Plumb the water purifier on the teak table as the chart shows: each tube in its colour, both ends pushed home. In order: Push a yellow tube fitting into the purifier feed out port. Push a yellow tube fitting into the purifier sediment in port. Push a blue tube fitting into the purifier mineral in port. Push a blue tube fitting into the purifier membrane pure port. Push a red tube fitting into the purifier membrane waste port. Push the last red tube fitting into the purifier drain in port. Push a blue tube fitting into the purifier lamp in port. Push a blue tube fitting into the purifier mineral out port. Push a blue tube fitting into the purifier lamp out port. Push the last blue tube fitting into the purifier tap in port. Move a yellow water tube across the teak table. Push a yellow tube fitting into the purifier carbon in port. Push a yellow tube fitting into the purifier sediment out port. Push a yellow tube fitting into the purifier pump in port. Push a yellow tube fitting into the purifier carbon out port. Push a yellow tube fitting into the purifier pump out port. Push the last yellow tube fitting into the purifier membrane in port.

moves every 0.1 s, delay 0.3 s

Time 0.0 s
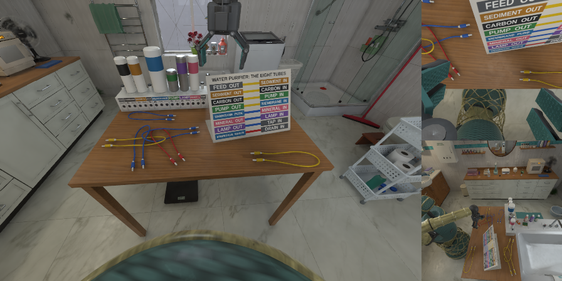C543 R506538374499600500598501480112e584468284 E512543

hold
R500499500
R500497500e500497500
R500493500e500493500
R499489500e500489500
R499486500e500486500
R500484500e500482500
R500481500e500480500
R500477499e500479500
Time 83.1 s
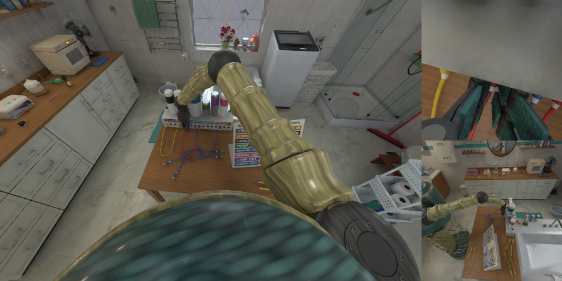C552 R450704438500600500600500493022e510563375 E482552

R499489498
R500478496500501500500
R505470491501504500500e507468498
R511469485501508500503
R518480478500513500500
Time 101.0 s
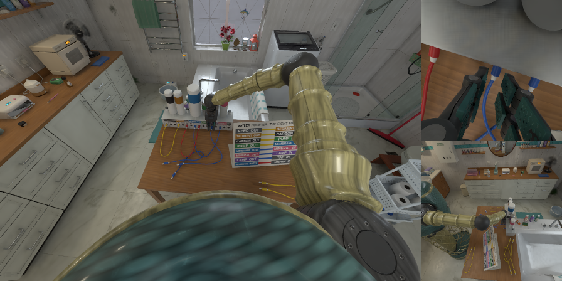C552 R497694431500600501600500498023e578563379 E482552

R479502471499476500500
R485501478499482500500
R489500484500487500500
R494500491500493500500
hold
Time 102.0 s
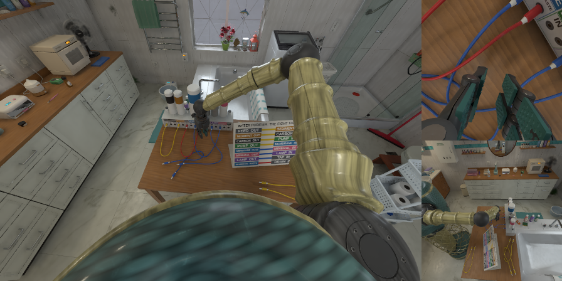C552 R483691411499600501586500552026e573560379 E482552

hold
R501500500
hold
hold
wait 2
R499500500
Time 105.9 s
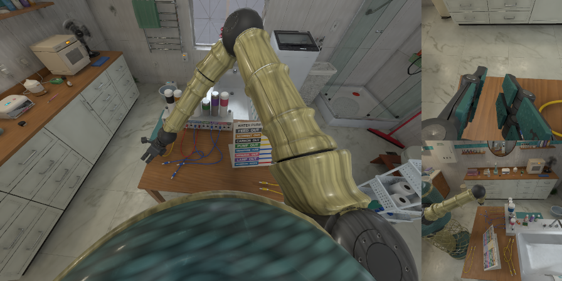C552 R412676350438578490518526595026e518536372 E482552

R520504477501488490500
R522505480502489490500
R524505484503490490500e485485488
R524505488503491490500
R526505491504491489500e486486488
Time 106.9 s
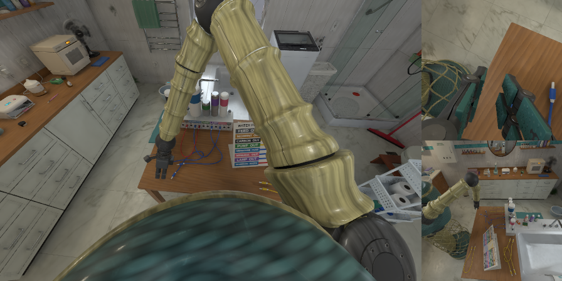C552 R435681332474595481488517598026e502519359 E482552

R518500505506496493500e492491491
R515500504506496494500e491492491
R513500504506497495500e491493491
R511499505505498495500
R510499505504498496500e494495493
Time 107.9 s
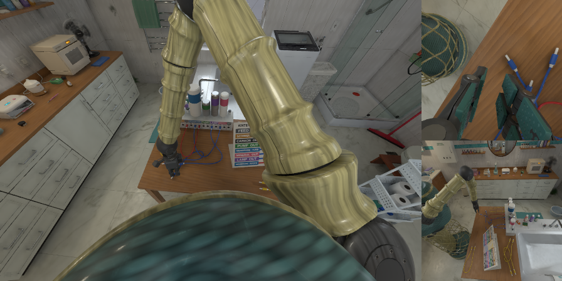C552 R451680337495600497477502597026e495511351 E482552

R500500500
hold
hold
hold
hold
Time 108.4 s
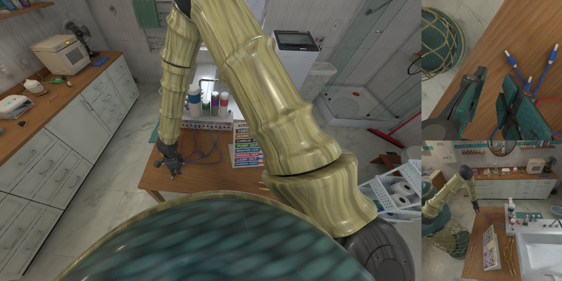C552 R452681337496600499476500597026e493510349 E482552

R500501502500500500512
R501504509
R502508518
R503512530
R504516539e527525527
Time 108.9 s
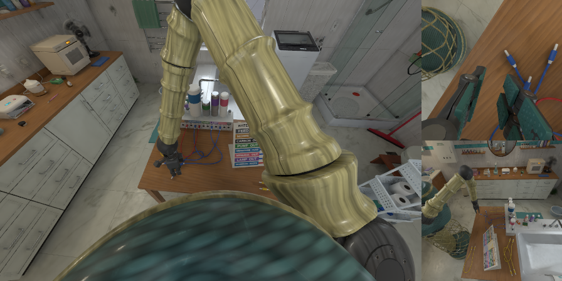C552 R452681339496600499476500597038e494511351 E482552

R504518543e530529528
R504520543e527530525
R504525537e517531520
R503529528e507531515
R501526515e495524507
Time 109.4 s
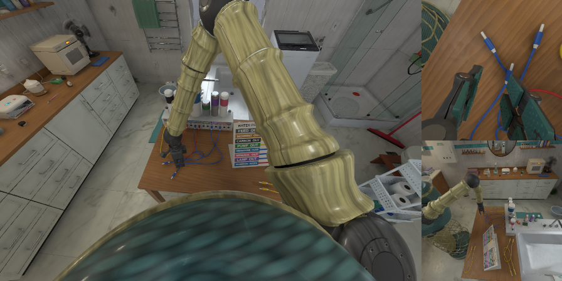C552 R453690359496600498476501597038e509525365 E482552

R500520505e490516502
R499510501501500500500e492507500
Re495502499
hold
R500500499
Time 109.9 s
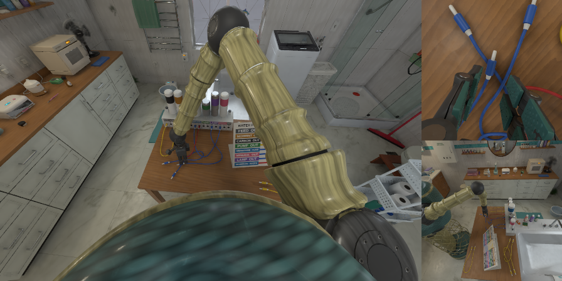C552 R454702367496600499476501597038e510537370 E482552

R500501499500500500490
R501507497500497499500
R501513495501495498500
R501518496501496498500
R500519498
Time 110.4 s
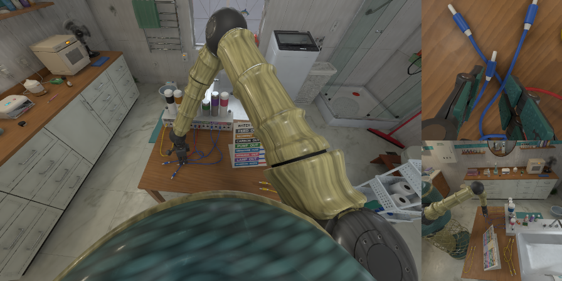C552 R454703367497600499474500597027e508538370 E482552

R500513499e497512502
R500506500e501506502
Re500504501
hold
hold
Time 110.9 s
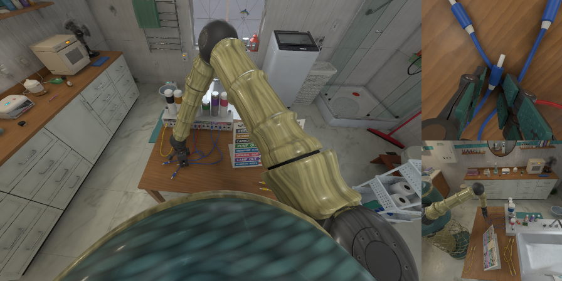C552 R454710366499600500471500596027e503543369 E482552

hold
hold
R500502499499500500473
hold
hold
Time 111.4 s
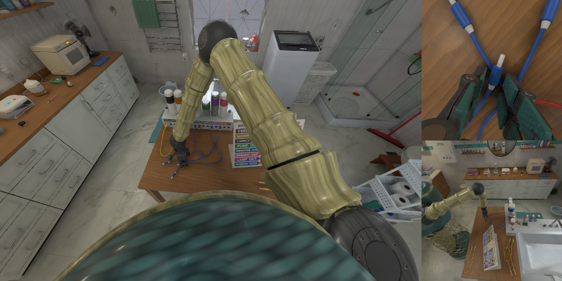C552 R454710366499600500471499596027e503543369 E482552

hold
hold
hold
hold
hold
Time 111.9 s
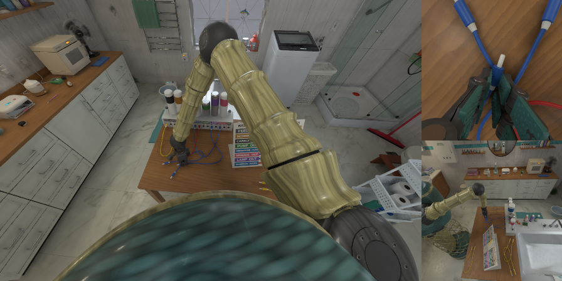C552 R454711366499600499471500596012e504544370 E482552

hold
R500491500
R501479502500501500500
R507469509500504500500
R513465518500508500500
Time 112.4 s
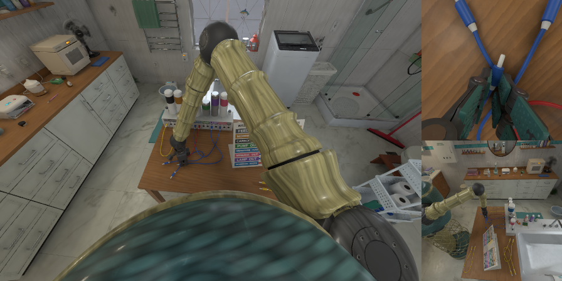C552 R454710366499600499471500596012e504542370 E482552

R521474531500518500500e538483506
R527487539500528499500
R532495541500533499500
R533497539500533499500
R535497534500533499500e526499505
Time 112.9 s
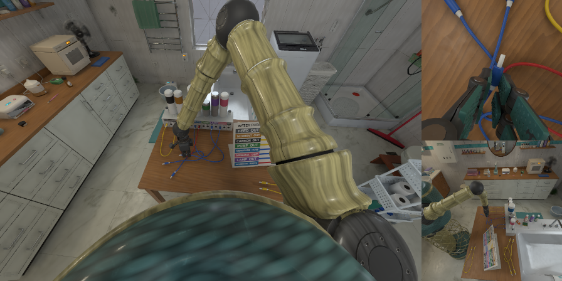C552 R462696378499600500498500600012e519532371 E482552

R538497531500533499500e524497503
R541498530500533499500e523497502
R542498528500533499500e524498502
R543498526500533499500e525498502
R544498525500533499500
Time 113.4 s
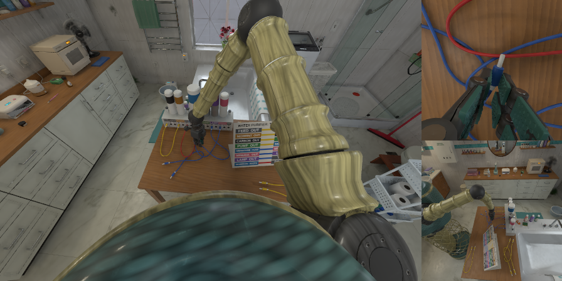C552 R482694397500600499557500582012e534531374 E482552

R544498524499533499500
R544498524499533499500
R544500524500532499500
R541503525500530499500e525507502
R532513524499524500500e522517505
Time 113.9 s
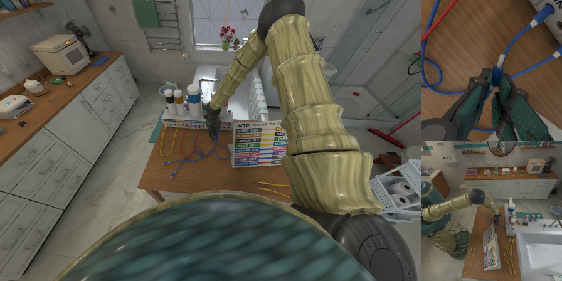C552 R506694412501600497595500531012e548530374 E482552

R523523523500516500500e512526508
R512524518500508499500e503525507
R503519511
R499510504501500500500
hold
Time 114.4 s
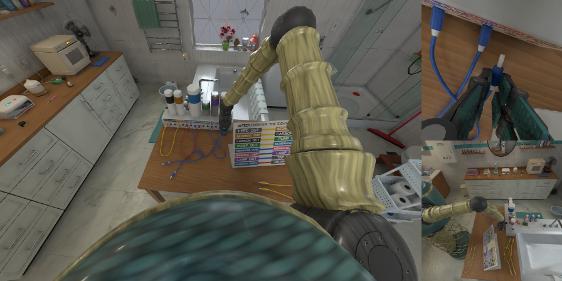C552 R522702424500600496600500493012e557540377 E482552

hold
hold
hold
R499500500
R499499500
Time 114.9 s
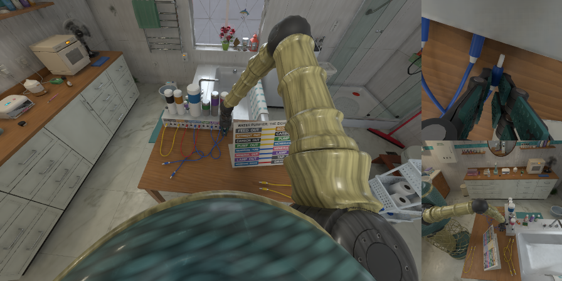C552 R522704426500600497600500493012e557542378 E482552

R499499504
R500498508500501500500
R501499510
R501499512
R501500515
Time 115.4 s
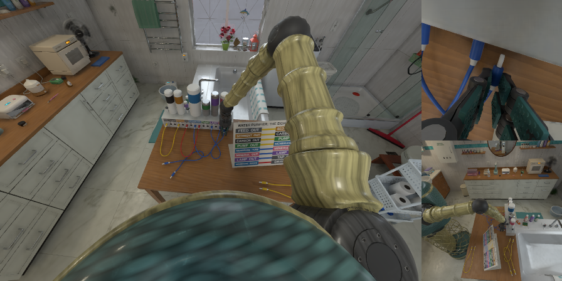C552 R522704427500600496600500492012e557543378 E482552

R501499517
R501499513
R501499511
hold
hold
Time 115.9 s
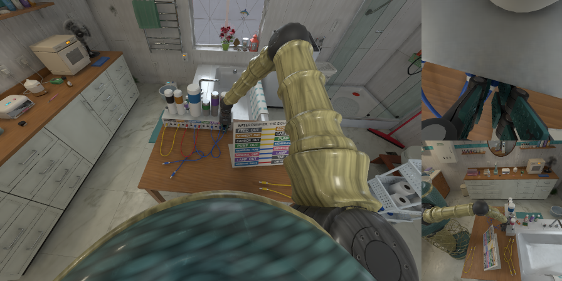C552 R522704433500600494600500492012e559547380 E482552

R501498505
R501497502
R501497506
R501497512
R501497513
hold
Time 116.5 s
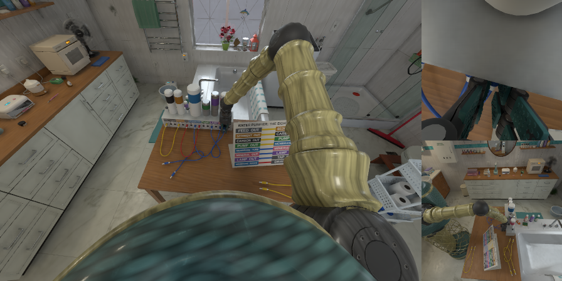C552 R522704432500600495600500492012e559546379 E482552

R501498509
hold
hold
R500499504
R500499500503500500510
R500499500
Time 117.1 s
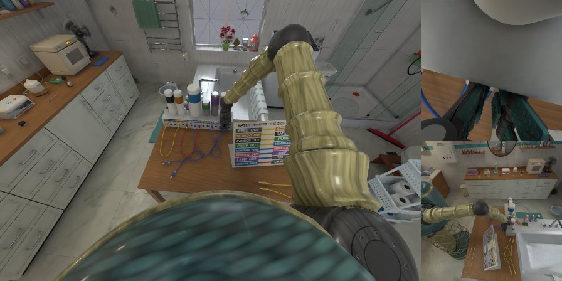C552 R522704434500600494600500492012e559548380 E482552

hold
hold
R499498499
R499489498
R498478496
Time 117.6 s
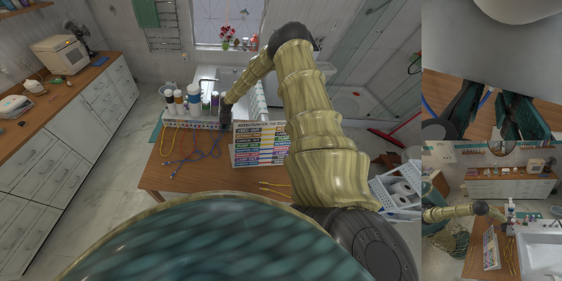C552 R522703433500600496600500492023e558546379 E482552

R492469491500496500500e503474493
R483468484500490500503e499472492
R468480476501481500500e485478494
R454494469501474500500e473487497
R447501466500470499500e467493498
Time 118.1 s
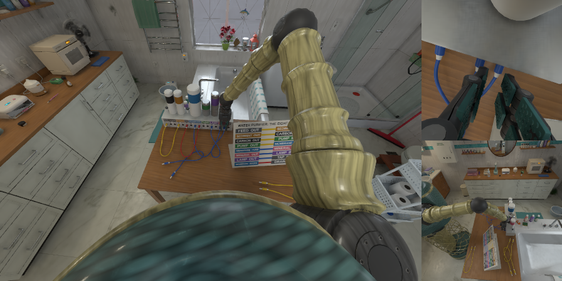C552 R518692429500600497600500499024e558535376 E482552

R446501466501469500503e466495498
R448501465501470500500e466496497
R448501465500470501500
R447502465500469501500
R448502465500470501504
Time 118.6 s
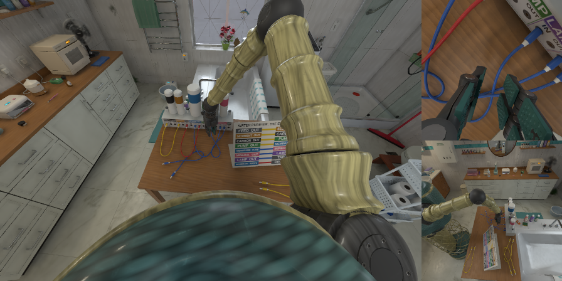C552 R492691411501600500586499551029e541530374 E482552

R446501464500470501500e467503496
R447501464500470501500e469505496
R448502465500469501500e469506495
R449502466500470502504e471508495
R449502466500470502500e473510496
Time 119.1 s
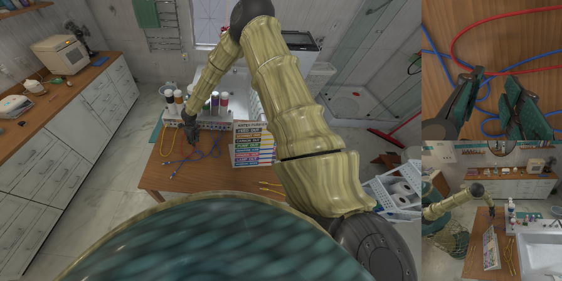C552 R463692391500600500543500590033e522531371 E482552

R449503466500470501500e473513496
R454509469500473501500e474518497
R462516474500478502500e476522498
R477521484500487501500
R491521494500495501500
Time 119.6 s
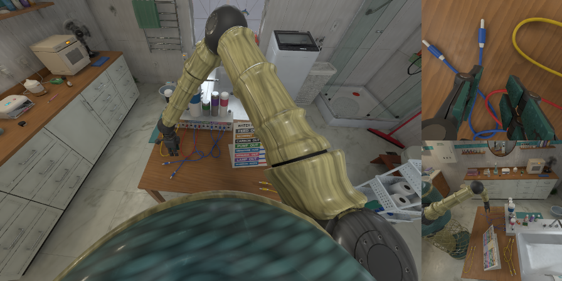C552 R436694373498600500488500599037e506538369 E482552

R499513498
R500503500
R500499500500500500500
hold
R501500500
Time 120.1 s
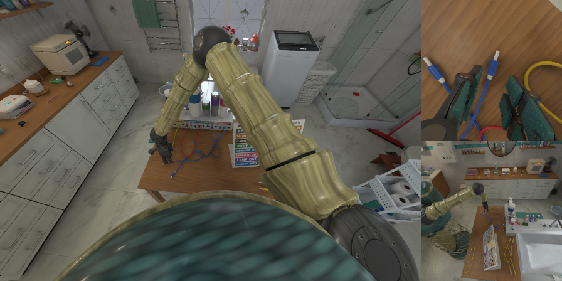C552 R430702368497600499476500597037e499545368 E482552

hold
hold
R500500500
R500505499500500500489
R500513498
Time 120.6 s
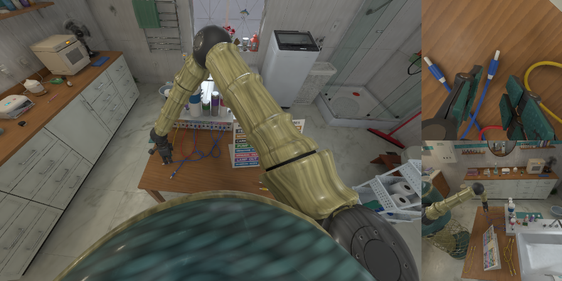C552 R430702368497600499476500597037e499545368 E482552

R500519497
R500521498
R500517499e496514501
R500510500
R500504500
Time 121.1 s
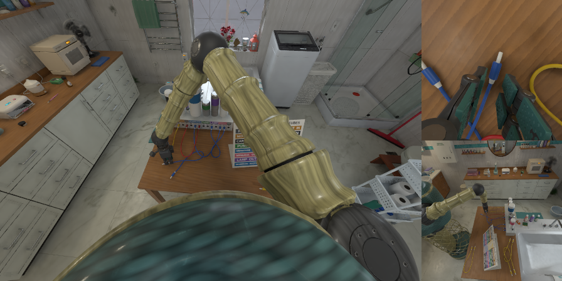C552 R430709367497600499476500597026e496550368 E482552

hold
R500500500500500500474
hold
hold
hold
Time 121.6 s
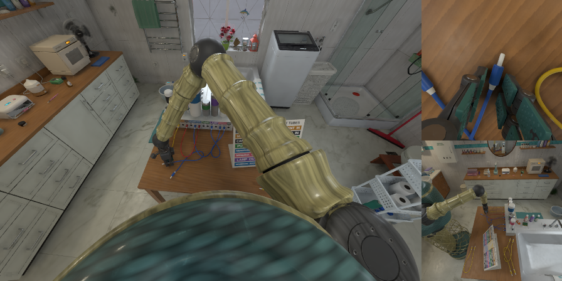C552 R430712368497600499476500597023e496553369 E482552

hold
hold
R500489499
R502476498
R506461494e512465497
R510451488e516457495
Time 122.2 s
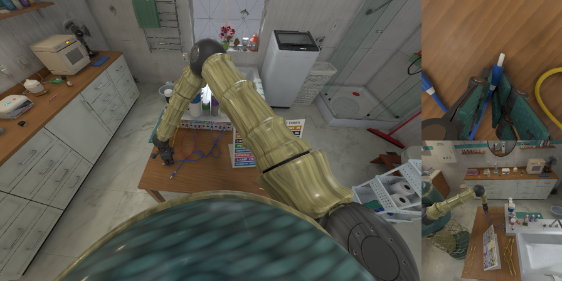C552 R430710367497600499476500597012e497551368 E482552

R513445485e519451492
R515443483e525450491
R515442483e529452490
R515441483e531453489
R516441483e534455487
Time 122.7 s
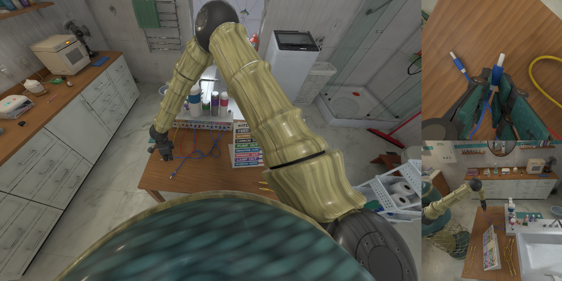C552 R436684362496600500476499597012e505527364 E482552

R516441483e537457486
R518442485499502499500e540460485
R522442488499504499500e543461484
R530448494499508500500e549465483
R539456503500514500500e551469482
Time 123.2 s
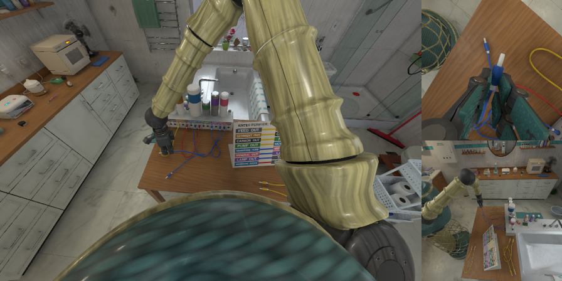C552 R445652353496600500477499597012e523502356 E482552

R547476516499521499500
R550495528499526499500
R548514535499527499500
R544525537500526499500e513505504
R541530537501525499500e505510508
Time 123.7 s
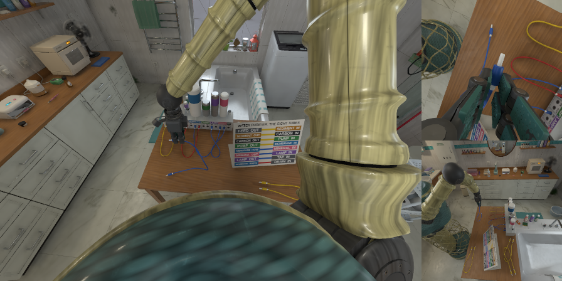C552 R466635358496600500507500600012e547487349 E482552

R540532537501525499500e501512510
R539533536500525499500e499514512
R539534537500526499500e499517514
R538535538501526499500e499520516
R536536539501527499500e499523517
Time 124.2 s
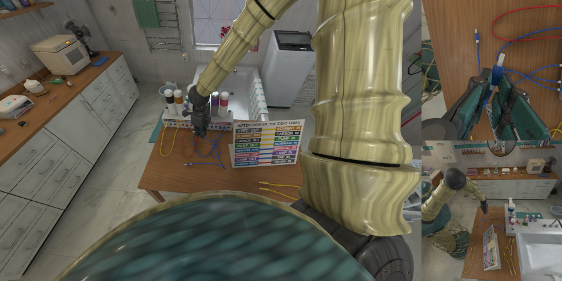C552 R488650378497600501553501585012e553493353 E482552

R533536539501527499500e497527518
R529538540501528499500e495530519
R521540542500530499500e490535521
R511542543500531500500e485541523
R498543542501531500500e477543522
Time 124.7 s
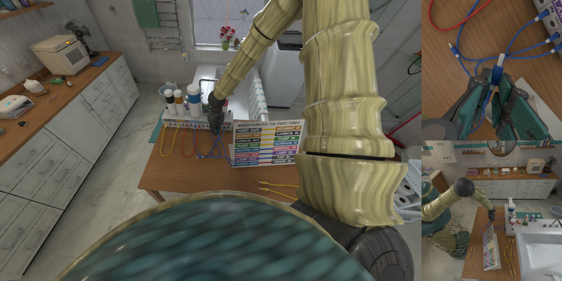C552 R507670399499600501588500548012e554507363 E482552

R489544539501529500500e472545520
R488542533501521499500e475544517
R492539527502513500500e484541514
R496531519502506500500
R499523512501502500500
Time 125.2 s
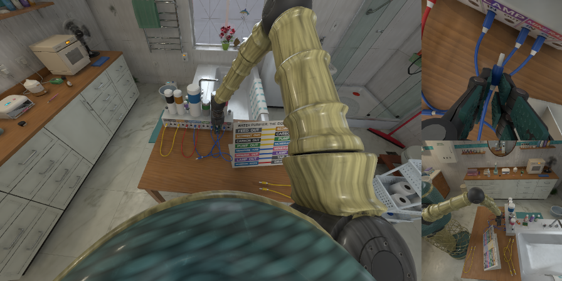C552 R506693421500600500600500498012e545531375 E482552

R498512505
hold
R499499500
hold
hold
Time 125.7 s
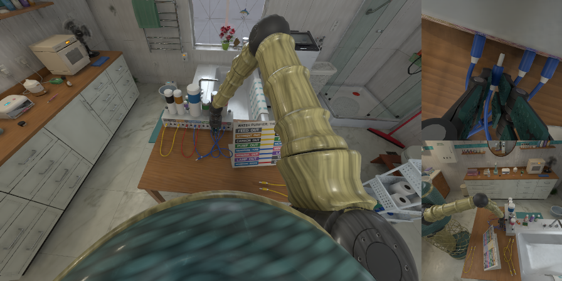C552 R505704426500600502600500492012e541542378 E482552

R501500500
hold
hold
hold
hold
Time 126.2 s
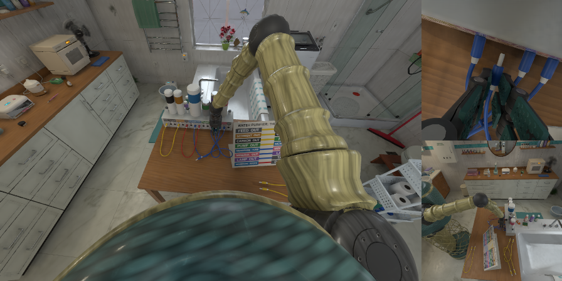C552 R506704427500600502600500492012e542542378 E482552

R500499504
R500499508
R501499510
R501500511
R501500515
R501499518
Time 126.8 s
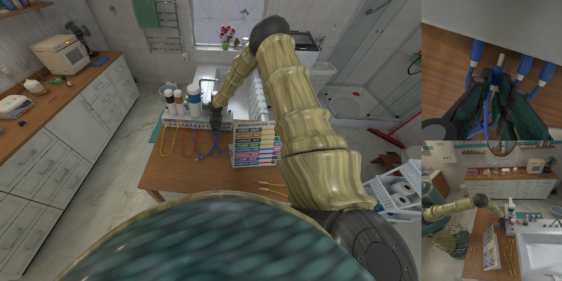C552 R506703429501600502600500492012e543543378 E482552

R501499514
hold
hold
hold
R500499503
